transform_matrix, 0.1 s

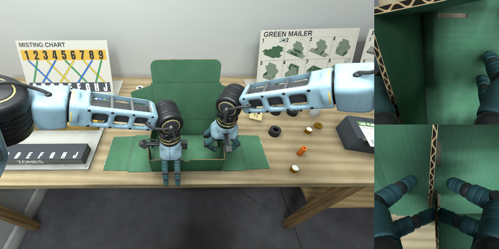R 499 -114 34, 7 1 -100, -1 100 1, 36, tips 19 -32 131, 19 19 123, -19 7 110, -19 -7 110. L 437 48 16, -3 0 -100, 100 1 -3, 112, tips 19 66 131, 19 -66 131, -19 -66 131, -19 66 131. Base. Head 0 48. Camera 128 0 562, 66 0 -75, 0 -100 0
right matrix: -0.998 -0.007 0.067 0.499 -0.006 1.000 0.006 -0.114 -0.067 0.005 -0.998 0.034; gripper: 0.036; thumb: 0.019 -0.032 0.131; index: 0.019 0.019 0.123; middle: -0.019 0.007 0.110; ring: -0.019 -0.007 0.110
left matrix: -0.012 1.000 -0.026 0.437 1.000 0.012 0.002 0.048 0.002 -0.026 -1.000 0.016; gripper: 0.112; thumb: 0.019 0.066 0.131; index: 0.019 -0.066 0.131; middle: -0.019 -0.066 0.131; ring: -0.019 0.066 0.131
base: 0.000 0.000 0.000
head: 0.000 0.844

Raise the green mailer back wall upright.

right matrix: -0.998 -0.007 0.057 0.495 -0.007 1.000 0.006 -0.114 -0.057 0.005 -0.998 0.029; gripper: 0.035; thumb: 0.019 -0.032 0.130; middle: -0.019 0.001 0.106; ring: -0.019 0.000 0.105
left matrix: -0.008 0.997 -0.079 0.436 1.000 0.008 -0.001 0.050 -0.001 -0.079 -0.997 0.005; thumb: 0.018 0.064 0.132; index: 0.019 -0.066 0.132; middle: -0.019 -0.066 0.130; ring: -0.019 0.064 0.132
head: 0.001 0.842
